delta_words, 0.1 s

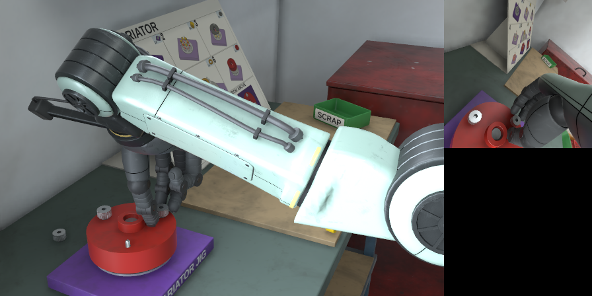R -88 387 620, 0 100 0, 41 0 91, 24, tips 19 35 149, 31 78 150, 8 77 150, -13 48 79. Camera 1278, 0 43 90, 100 0 0

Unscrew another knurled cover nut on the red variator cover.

R down 1 tipaway 0 close 8t501505500i500496500m500495500r500500500
